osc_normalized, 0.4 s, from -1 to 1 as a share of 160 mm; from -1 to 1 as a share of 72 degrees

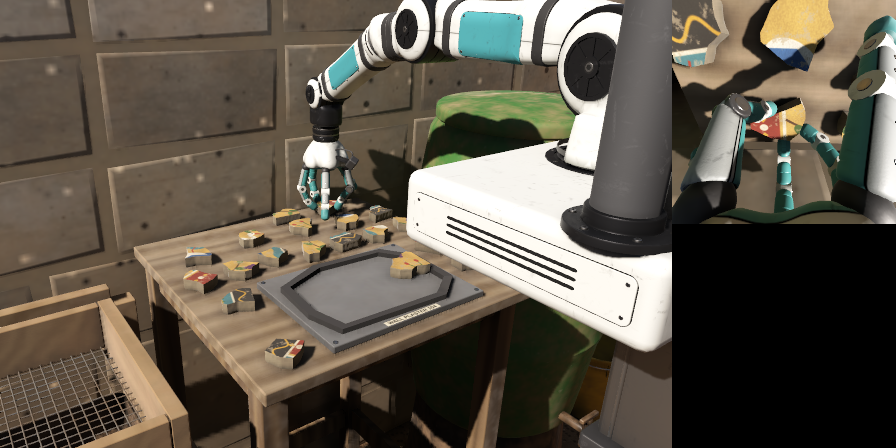R 786 -98 26, 0 0 -100, 79 61 0, 41, tips 0 -28 147, 109 -35 133, 17 23 147, -18 24 147, -108 -35 133. Base. Camera -282 618 488, 76 -53 -37, -57 -82 1

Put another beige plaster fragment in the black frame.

[-0.171, 0.128, 0.218, 0.000, 0.001, -0.224, 0.67, 0.000, 0.000, 0.000, -0.019, 0.005, 0.011, 0.000, 0.000, 0.000, 0.000, 0.000, 0.000, 0.029, 0.013, 0.023, 0.000, 0.000, 0.000]
